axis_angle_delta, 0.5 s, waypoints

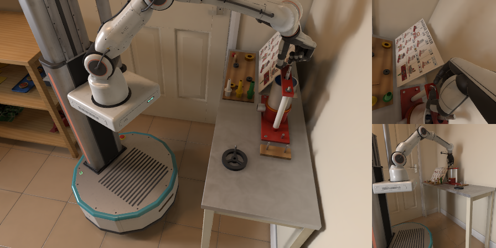R 642 472 972, 1 1 -100, 31 95 1, 11, tips 24 44 155, 25 90 157, 9 61 103, -14 57 92, -31 56 82. Base. Camera 840 -543 1594, -40 57 -71, 82 57 -1

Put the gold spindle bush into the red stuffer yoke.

position: 0.0 0.0 2.0; thumb: 0.0 0.0 0.1; index: 0.0 0.0 0.0; middle: 0.0 0.1 0.2; ring: 0.0 0.0 0.2; little: 0.1 0.0 0.3
